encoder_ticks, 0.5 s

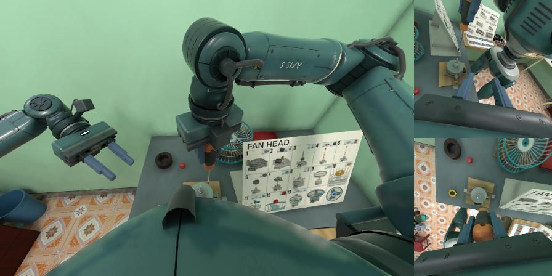R joints 97 24 -76 125 -76 99 -97, 293 -42 1107, 2 1 -100, 35 -94 0, 33. L joints 56 63 -57 109 138 -91 -67, 308 175 1072, -55 -69 -48, -83 50 24, 42. Torso joints 445. Base. Head -8 48. Camera 107 -11 1371, 66 -9 -74, -14 -99 0
3154,2317,1178,3471,1182,3176,939,33,2687,2768,1395,3290,3622,1012,1281,42,445,0,0,2048,1956,2593

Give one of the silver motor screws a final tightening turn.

3025,2387,1150,3552,1043,3167,323,0,2688,2769,1395,3291,3623,1011,1282,42,444,0,0,2048,1956,2593
